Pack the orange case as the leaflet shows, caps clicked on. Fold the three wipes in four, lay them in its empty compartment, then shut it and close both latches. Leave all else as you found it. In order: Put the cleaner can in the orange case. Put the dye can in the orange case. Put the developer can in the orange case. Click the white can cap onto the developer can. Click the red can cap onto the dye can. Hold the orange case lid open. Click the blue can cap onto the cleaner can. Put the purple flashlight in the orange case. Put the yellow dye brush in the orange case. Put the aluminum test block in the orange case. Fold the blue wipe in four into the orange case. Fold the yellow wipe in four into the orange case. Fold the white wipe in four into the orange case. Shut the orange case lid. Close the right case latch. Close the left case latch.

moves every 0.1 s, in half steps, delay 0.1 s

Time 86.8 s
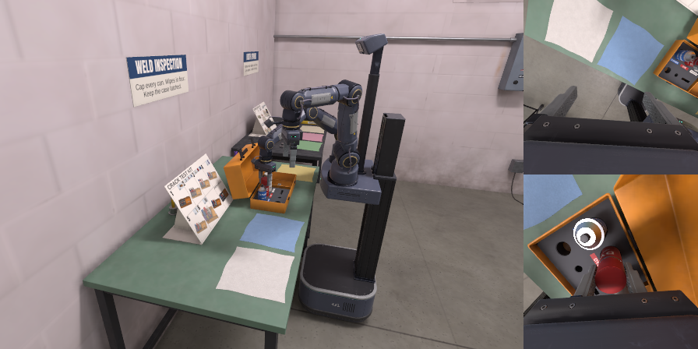C524 R503677613500600500421500561043e561585655 L524606517500600500487500599110e587546564

R504484501
R504488501500500500500
hold
hold
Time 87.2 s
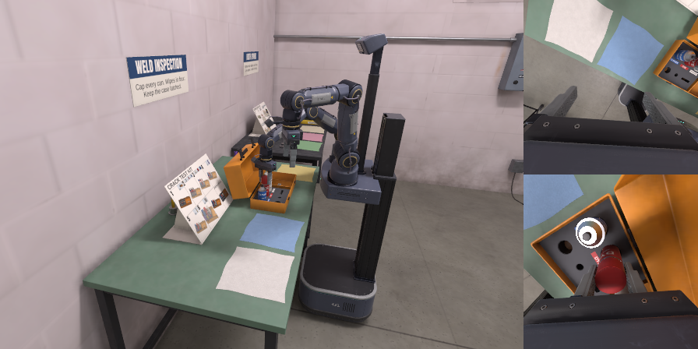C524 R503675613500600500421500561043e562584655 L524606517500600500487500599110e587545564

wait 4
R501502503
R501506503
R501508503
R504506501
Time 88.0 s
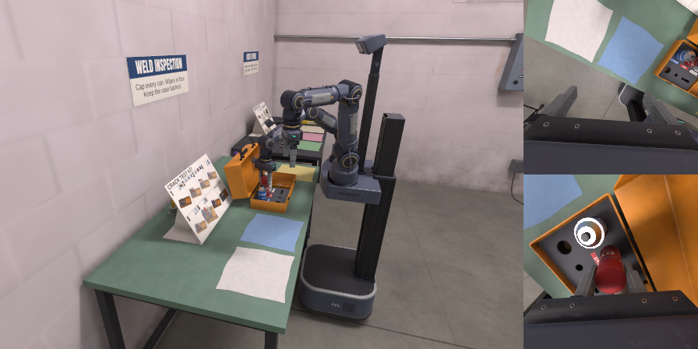C524 R503675613500600500421500561043e562584655 L524606517500600500487500599110e587545564

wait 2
R502498501
hold
R502498501500500500518
hold
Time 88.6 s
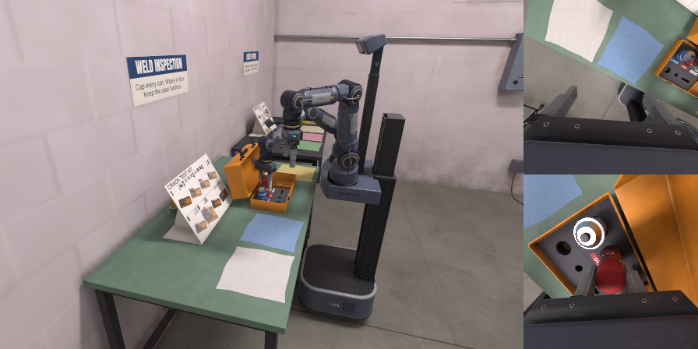C524 R503677613500600500421500561043e561585655 L524606517500600500487500599110e587545564

hold
hold
hold
hold
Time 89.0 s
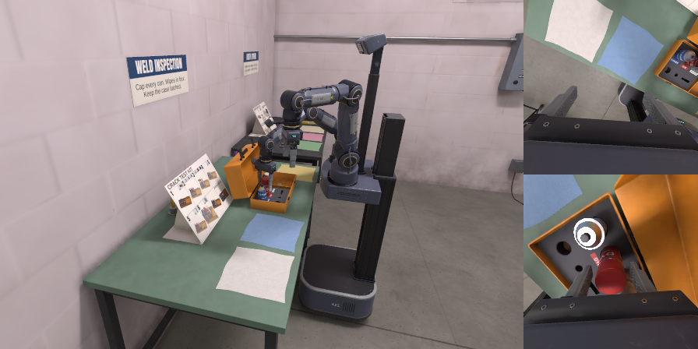C524 R503677613500600500421500561061e561585655 L524606517500600500487500599110e587545564

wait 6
R505474504
R508452507
R511446510
R514450515500502500504
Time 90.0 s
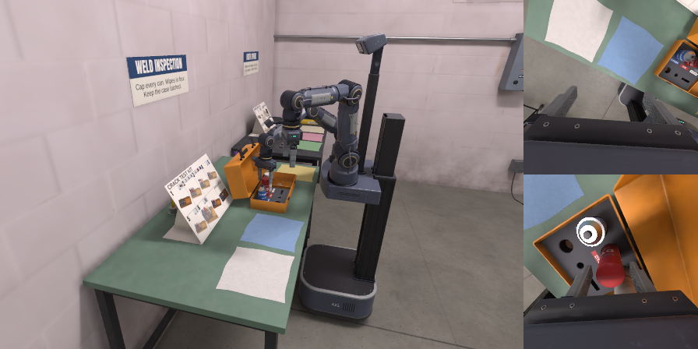C524 R504672613500600500421500561061e563582656 L524606517500600500487500599110e587545564

R517458519497512497500
R523468525493522491508
R527472531491528488500
R530476534491528488504
